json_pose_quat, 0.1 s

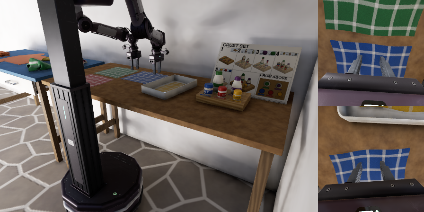R 487 -113 859, 0 0 -100, -100 4 0, 46. L 495 90 860, 0 0 -100, 100 -4 0, 46. Base. Camera -688 -904 1232, 76 50 -41, 55 -84 -1
{"right": {"position": [0.487, -0.113, 0.859], "rotation": [0.001, -0.694, 0.720, 0.001], "gripper": 0.046}, "left": {"position": [0.495, 0.090, 0.860], "rotation": [0.001, 0.722, 0.692, -0.001], "gripper": 0.046}, "base": [0.000, 0.000, 0.000]}

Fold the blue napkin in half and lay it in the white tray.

{"right": {"position": [0.489, -0.114, 0.841]}, "left": {"position": [0.497, 0.089, 0.841], "rotation": [0.001, 0.721, 0.693, -0.001]}}
